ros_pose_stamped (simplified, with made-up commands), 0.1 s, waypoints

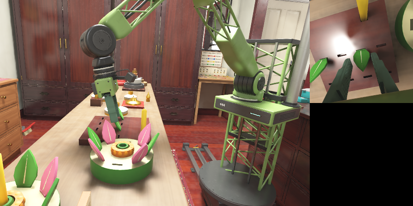R 926 78 857, -20 12 -97, 50 87 0, 41. Base. Camera 1169 642 1077, -55 -79 -25, -83 56 7
pose: {position: {x: 0.9262, y: 0.0776, z: 0.8568}, orientation: {x: -0.256, y: -0.960, z: -0.030, w: 0.113}}
gripper: {position: 0.0413}
base: {forward: 0.0000, left: 0.0000, turn_left: 0.000}

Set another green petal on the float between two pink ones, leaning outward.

pose: {position: {x: 0.9248, y: 0.0779, z: 0.8528}, orientation: {x: -0.257, y: -0.960, z: -0.029, w: 0.112}}
base: {forward: 0.0001, left: 0.0002, turn_left: 0.000}
